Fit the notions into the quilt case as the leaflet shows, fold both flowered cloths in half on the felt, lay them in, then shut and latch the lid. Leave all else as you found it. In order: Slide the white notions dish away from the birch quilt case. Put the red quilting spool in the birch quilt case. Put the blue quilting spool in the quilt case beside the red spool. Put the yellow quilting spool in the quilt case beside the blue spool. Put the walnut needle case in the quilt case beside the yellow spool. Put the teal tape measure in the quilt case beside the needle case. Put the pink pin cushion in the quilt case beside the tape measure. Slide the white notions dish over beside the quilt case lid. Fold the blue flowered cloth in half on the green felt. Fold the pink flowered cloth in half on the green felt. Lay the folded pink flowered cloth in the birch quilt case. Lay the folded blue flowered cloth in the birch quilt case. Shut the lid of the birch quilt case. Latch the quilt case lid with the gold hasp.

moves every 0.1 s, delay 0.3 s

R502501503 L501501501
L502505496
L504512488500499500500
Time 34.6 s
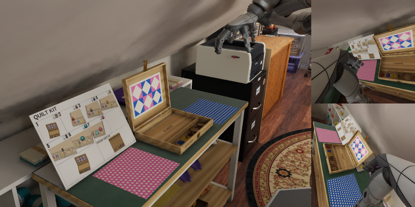C523 R613579637500600500400500492104t509490633i525612635m507613635r489613631e670561715 L577569546500600500600500508104t509510633i525388635m506387635r489387631e631510462

L506521477500498500500
R503501502 L506529466500497499500
L506534460500497499500
L506536458500497499500e516522468
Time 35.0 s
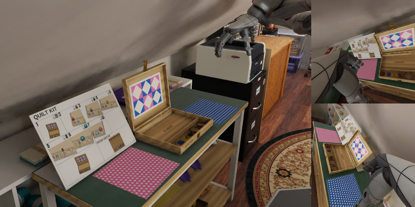C523 R612579637500600500400500492104t509490633i525612635m507613635r489613631e670561715 L577572542500600500600500509104t509510633i525388635m506387635r489387631e631512460

L505536458500496499500e518521469
L505536459500496498500e519521470
L506536459500497498500e520522472
L507536459500497499500e522521473
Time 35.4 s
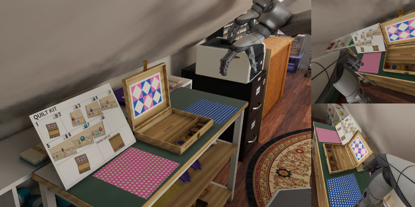C523 R613579637500600500400500492104t509490633i525612635m507613635r489613631e670561715 L579586524501600501599499513104t509510633i525388635m506387635r489387631e637520447

L507535459500497499500
L506535459500497499500
L506535459500496499500
L506535459500496499500
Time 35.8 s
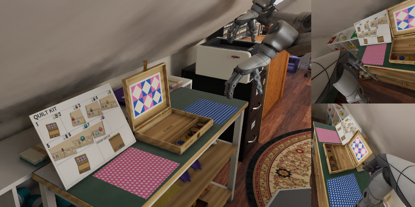C523 R613579637500600500400500492104t509490633i525612635m507613635r489613631e670561715 L581601507503600501598496518104t509510633i525388635m506387635r489387631e645529435

L506535459499497499500
L506536459499497499500e521512485
L507536459500496499500e519511488
L507535459500496500500e519511489
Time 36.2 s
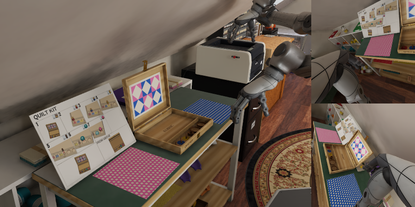C523 R613579637500600500400500492104t509490633i525612635m507613635r489613631e670561715 L583616489505600502597494523104t509510633i525388635m506387635r489387631e655537425

L506535459500497500500
L506535459500497499500
L506535458500496499500
L506534459500496499500
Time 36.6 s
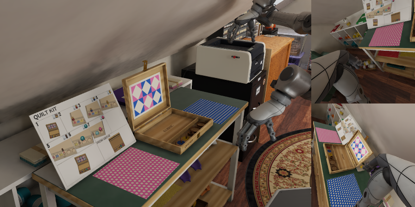C523 R613579637500600500400500492104t509490633i525612635m507613635r489613631e671561715 L585631471506600502596493528104t509510633i525388635m506387635r489387631e664543419

L506529466
L504522475500498500500
L503513486
L502505495
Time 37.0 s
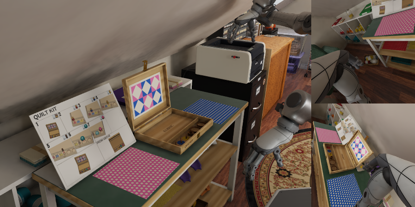C523 R613579637500600500400500492104t509490633i525612635m507613635r489613631e671561715 L587645453509600503594491532104t509510633i525388635m506387635r489387631e671548416

hold
hold
hold
hold
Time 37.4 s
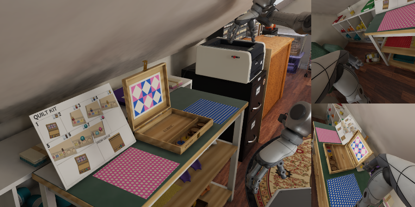C523 R613579637500600500400500492104t509490633i525612635m507613635r489613631e671561715 L587650447508600503594491533104t509510633i525388635m506387635r489387631e673551415

hold
L502500503
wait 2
L501501501
R502502502499500500500
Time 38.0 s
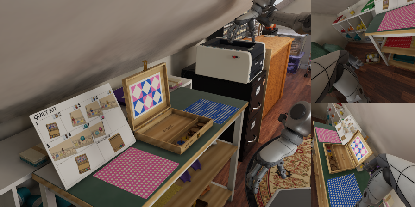C523 R613579637500600501400500492104t509490633i525612635m507613635r489613631e671561715 L588650448508600503594491533104t509510633i525388635m506387635r489387631e673551415

R503503498496500498500
R505506491491501496500e492500497
R507508483486503493500e491500497 Le495497502
R509509476480505489500e491502497
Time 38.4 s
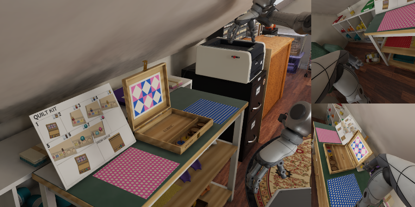C523 R613579637501600500400501492104t509490633i525612635m507613635r489613631e671561715 L588650448508600503594491533104t509510633i525388635m506387635r489387631e673551415

R511508469475507484500e488506496
R513506463469509479500e489510496
R514501458465513474500e488511495 L501500501
R512494457461517467500e488514494
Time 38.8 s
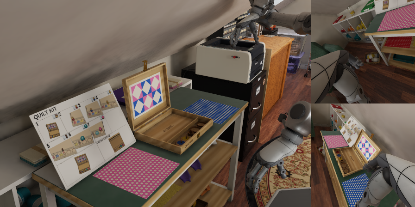C523 R616582626512596476401512496104t509490633i525612635m507613635r489613631e670563715 L588650448508600503594491533104t509510633i525388635m506387635r489387631e673550415

R507487457459521460500e487517494
R497481461457526453500e487520492
R484476468457529446500e488522492
R469478478458532438500e488524491
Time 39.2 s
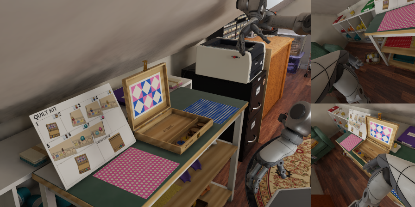C523 R621579606535561429413550500104t509490633i525612635m507613635r489613631e668567714 L588650448508600503594491533104t509510633i525388635m506387635r489387631e672550415

R453487488460534431500e488524491
R439500498462535426500e488524490
R430516506463536423500e488521490
R427533511465536422500e486518489
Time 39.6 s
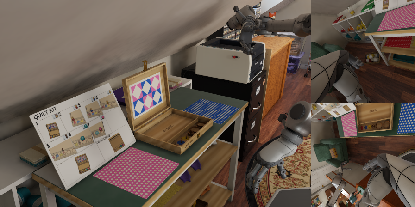C523 R611567592513483402473594480104t509490633i525612635m507613635r489613631e666575712 L588650448508600503594491533104t509510633i525388635m506387635r489387631e672550415

R431547514468535424500
R439556514470534428500
R449564513471534431500
R461568513473534434500
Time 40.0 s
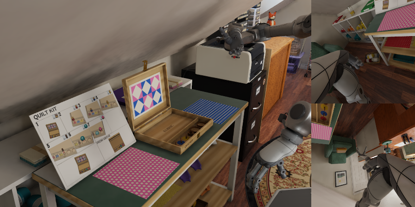C523 R578574595432467434542556429104t509490633i525612635m507613635r489613631e663585709 L588650448508600503594491533104t509510633i525388635m506387635r489387631e673550415

R472569513475535438500
R482565514478535442500e472491487
R491560514480534448500e472487488
R498553514483534454500e474488488
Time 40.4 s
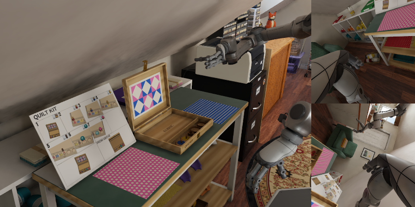C523 R556603602408533477518483403104t509490633i525612635m507613635r489613631e657589705 L587650448508600503594491533104t509510633i525388635m506387635r489387631e673550415

R504549514486534459500e476489488
R509543513489532464500e477489488
R512537513493529470500e480491489
R513531512495526475500e482493489
